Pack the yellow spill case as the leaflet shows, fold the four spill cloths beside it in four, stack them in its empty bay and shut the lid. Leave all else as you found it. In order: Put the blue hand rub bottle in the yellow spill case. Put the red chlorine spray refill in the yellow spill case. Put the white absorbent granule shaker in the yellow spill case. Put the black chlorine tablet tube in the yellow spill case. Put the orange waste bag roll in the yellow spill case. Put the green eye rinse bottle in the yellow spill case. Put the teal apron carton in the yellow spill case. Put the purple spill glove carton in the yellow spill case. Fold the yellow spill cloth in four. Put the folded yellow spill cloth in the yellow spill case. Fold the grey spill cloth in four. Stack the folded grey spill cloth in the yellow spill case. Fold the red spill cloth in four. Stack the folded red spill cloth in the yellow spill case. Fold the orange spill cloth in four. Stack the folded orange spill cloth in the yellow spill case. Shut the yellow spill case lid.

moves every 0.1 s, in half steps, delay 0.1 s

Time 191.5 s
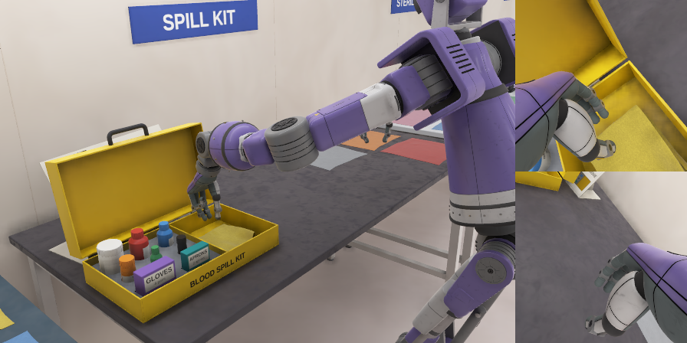C520 R594618643499600500401499513044t515517624i524576625m506576625r490540566e692555648 L463641555520596480569472434037t515479624i523427626m506427625r490460566e514573492

L534440488511514510500
L532446489511514510500
L526458490510510506500
L517470494506506504500
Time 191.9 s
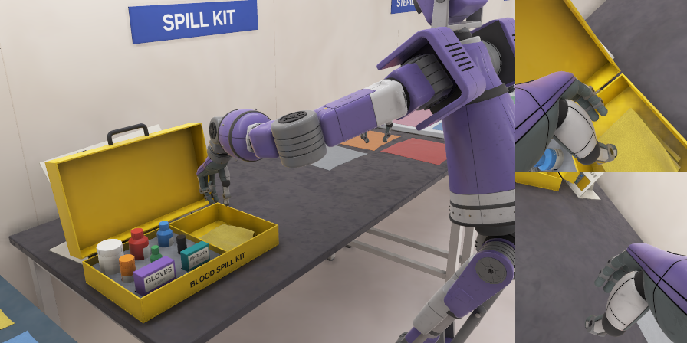C520 R594618643499600500401499513044t515517624i524576625m506576625r490540566e692555648 L469629553511599487565483426044t515482624i523424626m506424625r490460566e517567479

L512482497504504503500
L505492497
hold
L500500500
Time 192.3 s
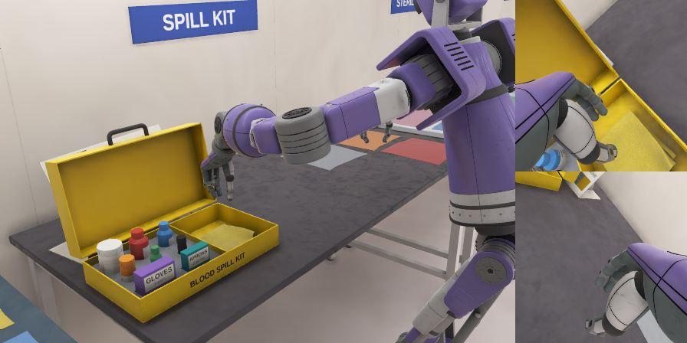C520 R594618643499600500401499513044t515517624i524576625m506576625r490540566e692555648 L471626552508599489563486424044t515482624i523424626m506424625r490460566e519564474

hold
L501500502
L512498506502504499500
L525496510503506501500
L544492519504512503500
L564490527506516504500
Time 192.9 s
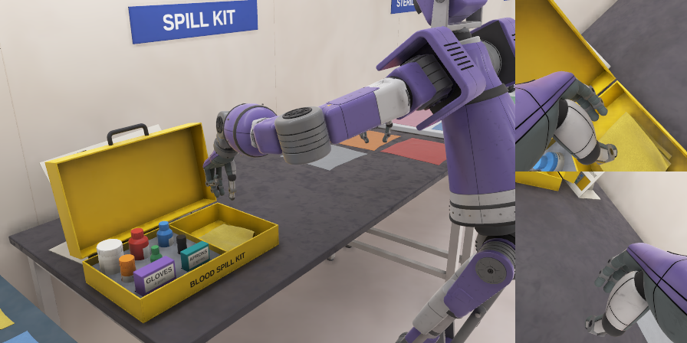C520 R594618643499600500401499513044t515517624i524576625m506576625r490540566e692555648 L474625553508599489561487422044t515482624i523424626m506424625r490460566e519564474

L579488536508520503500
L588488540508522503500
L590488541508524503500e499494498
L589488540508524503500
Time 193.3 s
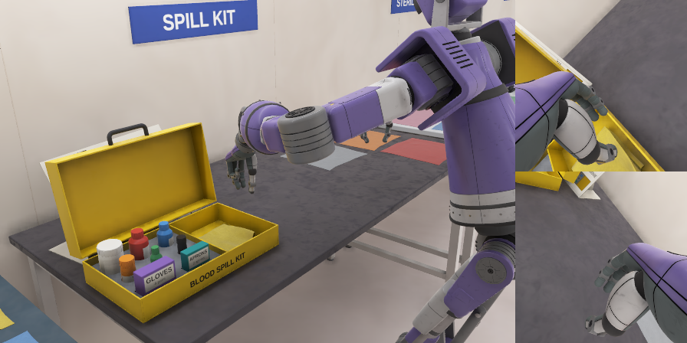C520 R594618643499600500401499513044t515517624i524576625m506576625r490540566e692555648 L489623560504600493550492414044t515482624i523424626m506424625r490460566e520563471

L581488537507522501500
L570488531505518502500
L557492526505514502500
L543494522504512500500
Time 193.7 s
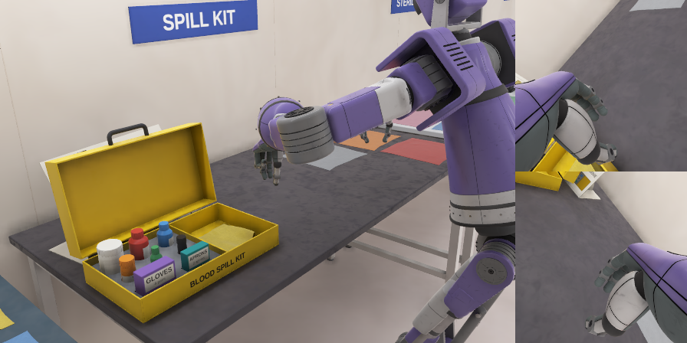C520 R594618643499600500401499513044t515517624i524576625m506576625r490540566e692555648 L506620568501600498536498407044t515482624i523424626m506424625r490460566e520563472

L532496516503510501500
L520496510
L511498504500502500500
hold
